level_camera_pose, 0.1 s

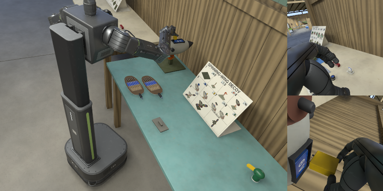R 318 801 1614, 85 40 35, -38 1 93, 16, tips 13 20 91, 14 58 92, 5 38 53, -9 36 47, -18 35 43. L -212 802 1817, 55 79 26, 4 29 -96, 50, tips 12 -7 104, 20 -70 105, 6 -70 105, -8 -34 55, -18 -33 50. Base. Camera 1888, 5 67 74, 100 -8 0
R580700654585540535462501593016t500500500i500500500m500500500r500500500l500500500 L447700704555579526504529404050t500500500i500500500m500500500r500500500l500500500 B500500500

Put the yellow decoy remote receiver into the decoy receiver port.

R580700653585540535462500593001t500504498i502492496 L447701704555579527504529404050
